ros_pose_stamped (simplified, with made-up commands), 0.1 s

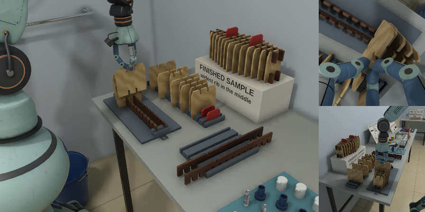R 396 34 180, 0 -3 -100, 26 97 -3, 1, tips 0 -12 146, 5 4 144, -5 4 145. Base. Camera -194 -730 579, 59 62 -52, 70 -71 -5
pose: {position: {x: 0.3958, y: 0.0340, z: 0.1801}, orientation: {x: -0.130, y: -0.991, z: 0.013, w: 0.001}}
gripper: {position: 0.0009}
thumb: {thumb_x: 0.0000, thumb_y: -0.0117, thumb_z: 0.1460}
index: {index_x: 0.0053, index_y: 0.0045, index_z: 0.1444}
middle: {middle_x: -0.0051, middle_y: 0.0044, middle_z: 0.1453}
base: {forward: 0.0000, left: 0.0000, turn_left: 0.000}

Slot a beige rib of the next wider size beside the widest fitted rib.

pose: {position: {x: 0.3913, y: 0.0351, z: 0.1648}, orientation: {x: -0.130, y: -0.991, z: 0.013, w: 0.000}}
gripper: {position: 0.0161}
thumb: {thumb_x: 0.0000, thumb_y: 0.0091, thumb_z: 0.1335}
index: {index_x: -0.0153, index_y: -0.0091, index_z: 0.1280}
middle: {middle_x: 0.0180, middle_y: -0.0105, middle_z: 0.1263}
